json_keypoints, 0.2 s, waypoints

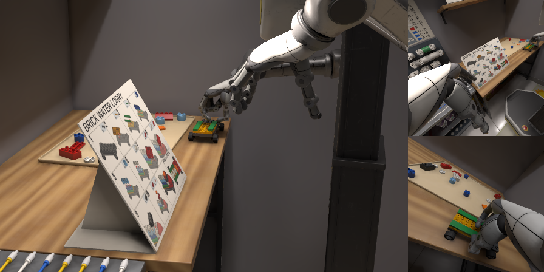R 347 -358 58, 6 10 -99, 100 1 6, 9, tips 17 33 122, 18 69 124, 7 47 72, -11 45 64. L 30 500 345, -7 -33 -94, -98 19 0, 104, tips 9 10 133, 25 -112 135, 6 -113 135, -11 -113 131. Base. Camera -87 1430 578, 24 -92 -30, -97 -26 2
{"right": {"points": [340.3, -369.9, 177.0, 333.2, -358.0, 57.0, 361.8, -357.6, 58.7], "thumb": [16.8, 33.3, 122.5], "index": [18.1, 69.1, 123.6], "middle": [7.0, 47.2, 72.4], "ring": [-10.7, 45.1, 64.2]}, "left": {"points": [38.3, 539.7, 458.1, -30.6, 511.7, 345.5, 90.7, 487.8, 345.1], "thumb": [8.8, 9.9, 133.1], "index": [24.9, -112.5, 134.8], "middle": [6.5, -112.6, 135.3], "ring": [-11.4, -113.2, 131.3]}, "base": [0.0, 0.0, 0.000]}

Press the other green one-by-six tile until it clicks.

{"right": {"points": [340.9, -369.4, 177.2, 332.9, -357.5, 57.1, 363.2, -357.1, 59.0], "thumb": [16.6, 32.4, 122.5], "index": [17.9, 69.6, 123.6], "middle": [7.0, 47.1, 78.9], "ring": [-10.7, 44.2, 69.7]}, "left": {"points": [38.2, 539.7, 458.0, -30.7, 511.7, 345.4, 90.6, 487.8, 345.0]}, "base": [0.1, 0.0, 0.000]}
